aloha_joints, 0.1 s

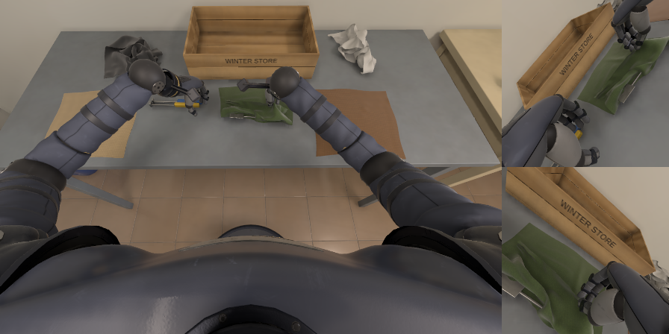R joints 40 17 -50 93 12 -81 50, 598 -66 56, 3 0 -100, 100 -1 3, 0, tips 15 45 122, 21 56 125, 4 56 124, -12 52 122, -27 54 109. L joints 40 42 -47 105 44 -67 21, 560 172 83, 0 0 -100, -90 43 0, 40, tips 15 -19 125, 21 -75 125, 4 -74 125, -12 -75 122, -28 -77 109. Torso joints 709. Base. Head 0 66. Camera 110 0 597, 41 0 -91, 0 -100 0
[0.706, 0.738, -0.824, 1.829, 0.776, -1.169, 0.370, 0.42, 0.015, -0.019, 0.125, 0.021, -0.075, 0.125, 0.004, -0.074, 0.125, -0.012, -0.075, 0.122, -0.028, -0.077, 0.109, 0.706, 0.299, -0.873, 1.625, 0.214, -1.418, 0.867, 0.00, 0.015, 0.045, 0.122, 0.021, 0.056, 0.125, 0.004, 0.056, 0.124, -0.012, 0.052, 0.122, -0.027, 0.054, 0.109, 0.709, 0.000, 0.000, 0.000, 0.001, 1.150]

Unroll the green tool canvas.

[0.706, 0.738, -0.824, 1.829, 0.776, -1.169, 0.369, 0.43, 0.015, -0.019, 0.124, 0.020, -0.075, 0.125, 0.004, -0.075, 0.125, -0.012, -0.076, 0.122, -0.028, -0.077, 0.109, 0.677, 0.323, -0.881, 1.723, 0.164, -1.443, 0.901, 0.00, 0.016, 0.050, 0.120, 0.020, 0.051, 0.122, 0.004, 0.055, 0.124, -0.012, 0.052, 0.122, -0.028, 0.055, 0.109, 0.709, 0.000, 0.000, 0.000, 0.000, 1.150]
